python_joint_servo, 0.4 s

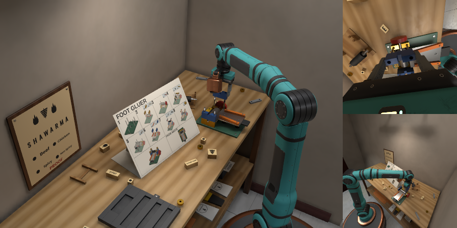R joints 40 0 98 0 81 -130, 521 -388 149, 0 0 -100, -100 0 0, 76. Base. Camera -43 1081 1110, 41 -70 -58, -86 -51 2
arm.servo_j([0.702, 0.006, 1.719, 0.004, 1.410, -2.276])
arm.gripper.move(0.076)
base.move(0.000, 0.000, 0.000)

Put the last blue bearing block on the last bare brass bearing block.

arm.servo_j([0.702, 0.013, 1.732, 0.005, 1.401, -2.277])
arm.gripper.move(0.064)
